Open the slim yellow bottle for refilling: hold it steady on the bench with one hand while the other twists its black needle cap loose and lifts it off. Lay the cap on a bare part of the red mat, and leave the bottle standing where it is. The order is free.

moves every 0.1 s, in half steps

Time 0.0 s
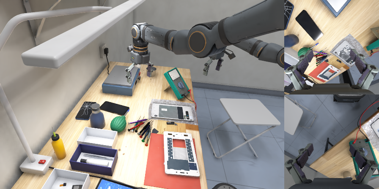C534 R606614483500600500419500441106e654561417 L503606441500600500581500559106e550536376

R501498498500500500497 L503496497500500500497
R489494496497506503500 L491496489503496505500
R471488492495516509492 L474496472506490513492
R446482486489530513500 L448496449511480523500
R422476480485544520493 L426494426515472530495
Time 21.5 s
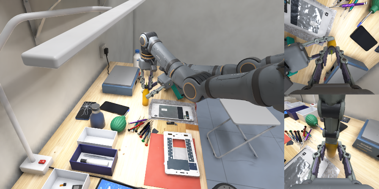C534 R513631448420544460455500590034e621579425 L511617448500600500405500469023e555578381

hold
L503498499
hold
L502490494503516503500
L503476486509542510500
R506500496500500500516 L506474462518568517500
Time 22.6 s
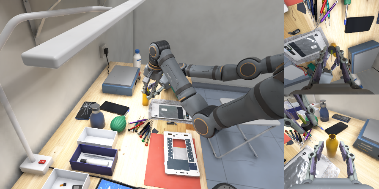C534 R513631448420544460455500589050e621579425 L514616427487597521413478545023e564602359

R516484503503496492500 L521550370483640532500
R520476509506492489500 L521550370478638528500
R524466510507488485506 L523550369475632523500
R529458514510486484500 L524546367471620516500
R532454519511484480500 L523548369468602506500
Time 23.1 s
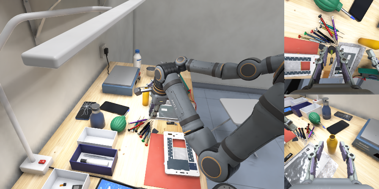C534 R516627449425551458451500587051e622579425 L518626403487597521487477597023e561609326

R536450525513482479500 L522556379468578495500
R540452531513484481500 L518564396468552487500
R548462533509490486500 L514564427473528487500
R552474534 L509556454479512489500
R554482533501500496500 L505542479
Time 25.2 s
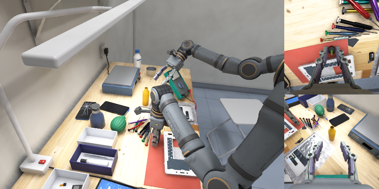C534 R530616460437564456443500582056e625580429 L522643379500600500533500595023e559606309

hold
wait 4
L502498501500500500515
hold
hold
hold
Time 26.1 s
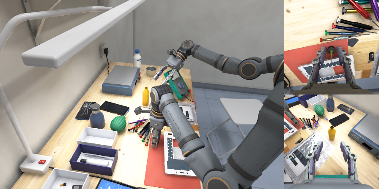C534 R530616460437564456443500582056e625580429 L522643379500600500532500595039e559606309

R504496499 L501496498
R516488501 L496482501502502507500
R530476506 L489464502507506517506
R543462510 L483438507511512529500
R553452512 L477416513515518537510
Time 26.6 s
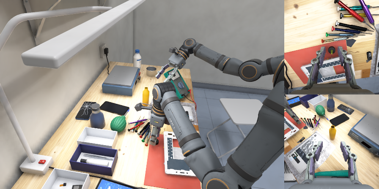C534 R534613461437564456443500582056e627583428 L520639380492600503535500594043e558605307

R557448513 L476412534520526541500
R559448514 L478422558523530539503
R556450515 L486446590524536536500
R556450517 L495468614523538531504
R550454515 L501482629523540527500
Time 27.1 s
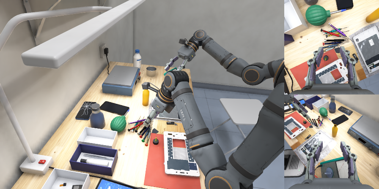C534 R546602464437564457443500582056e633587429 L516625394469592524556497583056e564609314

R545462511 L503488634523540527503
R530474506 L503488634523542525500
L503488634525542525503
L505488630523540525500
L505490622522538522500
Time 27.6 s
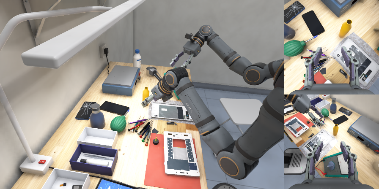C534 R551597466437564456443500582056e635588431 L516622422464580548578497562062e579613336

L505492603519532519500
L505494580516524514500
L503496547512516508500
L503496522507508504503
hold
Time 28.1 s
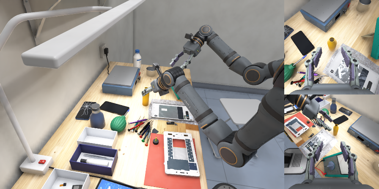C534 R551597466437564456443500582056e635588431 L516621438466571561588500548062e582612343

hold
hold
hold
hold
L496512511500500500495
L490526524500500500490
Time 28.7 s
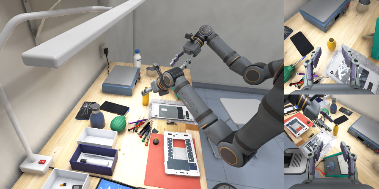C534 R551597466437564456443500582056e635588431 L516622439466571562588500548063e582612343

L483540537
L480544542500500500493
L482540536
L484530528
L493516515
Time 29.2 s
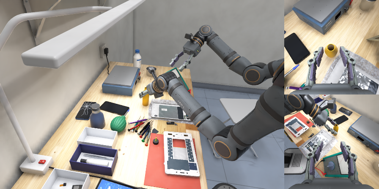C534 R551597466437564456443500582056e635588431 L512631446467571562588500548052e579610348

L498506506
hold
L500498500500500500479
hold
hold
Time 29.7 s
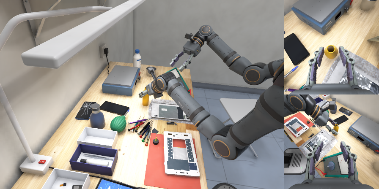C534 R551597466437564456443500582056e635588431 L512632447467571562588500548049e578610348

hold
hold
hold
L503496499
L503482499502500501496
L503462499
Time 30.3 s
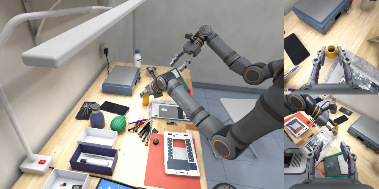C534 R551597466437564456443500582056e635588431 L512631447466571562588500548035e578610348

L501436498
L501418498
L501422498
L503436499
L503460499
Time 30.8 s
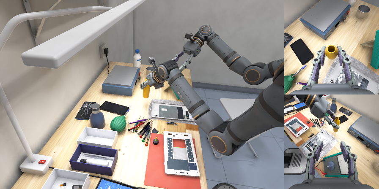C534 R551597466437564456443500582056e635588431 L512617447466571562588500548035e576609352

hold
hold
hold
hold
L489494477500494500500
L474488451500486500500
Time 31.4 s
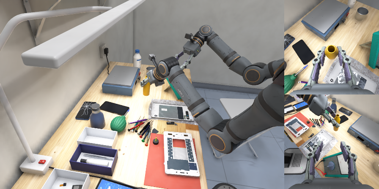C534 R551597466437564456443500582056e635588431 L511614447466571562588500548035e576608352

L454480417500476500500
L440474391499468502500
L429470373499462502500
L422470362498458499500
L416470360498456499500
